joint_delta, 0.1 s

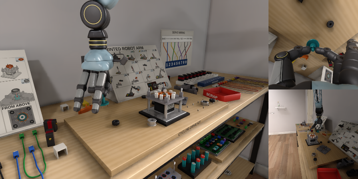R joints -37 74 9 77 -18 30 -78, 618 512 93, 0 0 -100, -69 73 0, 12, tips 0 -20 158, 30 113 166, 0 15 160, -30 114 166. Torso joints 858. Camera 73 726 293, 80 -53 -29, -55 -83 -1

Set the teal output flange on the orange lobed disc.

R510439489606505458527488t500506497i500500500m500491496r500496503
